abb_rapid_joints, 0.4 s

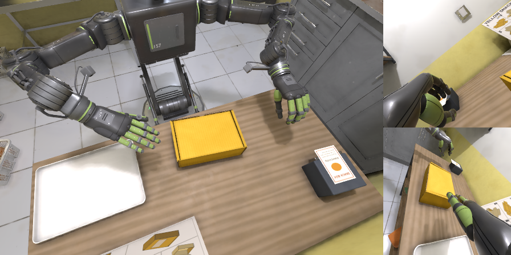R joints 100 61 -79 93 111 -72 -23, 502 -247 945, 3 4 -100, 55 83 5, 30, tips 56 104 75, 27 143 97, 4 153 102, -18 145 98, -40 124 85. L joints 89 62 -83 108 28 -44 66, 624 256 950, 62 -7 -78, -77 9 -63, 32, tips 15 -23 124, 21 -71 125, 4 -71 125, -12 -71 122, -28 -74 109. Torso joints 249. Base. Camera 791 -144 1447, -43 17 -89, 35 94 1
T_ROB_R: MoveAbsJ [99.8,60.9,-79.4,93.1,111.2,-71.7,-22.9], vmax, fine, tool0;
T_ROB_R: g_MoveTo 29.6;
T_ROB_R: Set_thumb [55.6,103.8,74.7];
T_ROB_R: Set_index [26.8,143.3,97.3];
T_ROB_R: Set_middle [4.4,153.4,102.2];
T_ROB_R: Set_ring [-17.7,145.1,97.6];
T_ROB_R: Set_little [-40.3,123.6,84.6];
T_ROB_L: MoveAbsJ [89.4,62.0,-83.5,108.3,28.4,-44.5,65.9], vmax, fine, tool0;
T_ROB_L: g_MoveTo 32.5;
T_ROB_L: Set_thumb [14.7,-23.3,124.2];
T_ROB_L: Set_index [21.1,-70.7,125.1];
T_ROB_L: Set_middle [4.2,-70.9,125.3];
T_ROB_L: Set_ring [-12.5,-71.5,121.5];
T_ROB_L: Set_little [-27.6,-73.6,109.1];
Set_torso [248.5];
Set_base [0.0,0.0,0.0];

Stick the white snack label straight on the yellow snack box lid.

T_ROB_R: MoveAbsJ [99.9,60.9,-79.6,93.2,111.2,-71.4,-22.9], vmax, fine, tool0;
T_ROB_R: Set_thumb [54.9,104.5,74.0];
T_ROB_R: Set_index [26.7,143.4,97.2];
T_ROB_R: Set_middle [4.4,153.0,102.6];
T_ROB_R: Set_ring [-18.1,144.4,98.0];
T_ROB_R: Set_little [-40.6,124.8,83.7];
T_ROB_L: MoveAbsJ [69.4,62.0,-69.6,91.8,-7.2,-22.4,87.0], vmax, fine, tool0;
T_ROB_L: Set_thumb [14.7,-23.1,124.0];
T_ROB_L: Set_index [21.1,-70.9,125.2];
T_ROB_L: Set_middle [4.2,-71.1,125.3];
T_ROB_L: Set_little [-27.6,-73.5,109.1];
Set_torso [250.1];
Set_base [-0.1,0.2,0.0];
